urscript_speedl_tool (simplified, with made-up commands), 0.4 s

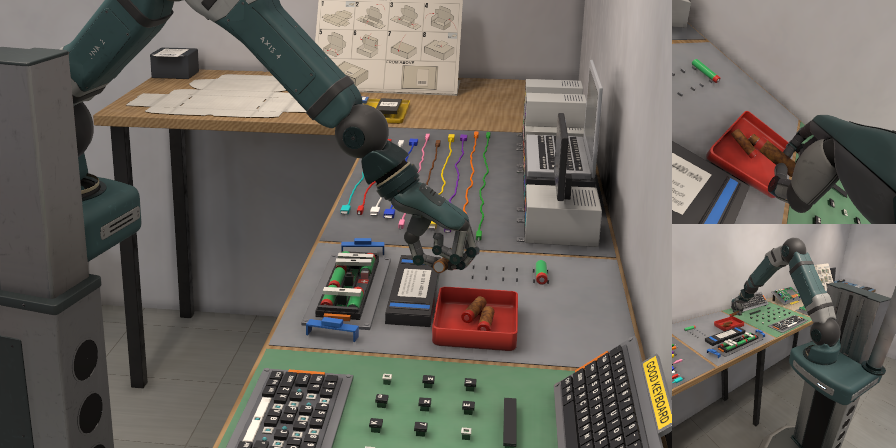R 152 590 1393, 2 100 -3, 95 -3 -30, 3, tips 18 35 106, 18 61 107, 7 44 63. Base. Camera 681, 0 35 94, 100 0 0

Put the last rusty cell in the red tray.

speedl(in_tool([-0.052, 0.098, 0.064, -0.13, 0.00, 0.08]), a=5)
rq_move(255)
set_thumb([0.000, -0.001, 0.003])
set_index([0.000, 0.000, 0.000])
set_middle([0.000, 0.002, 0.000])
set_base([0.000, 0.000, 0.000])
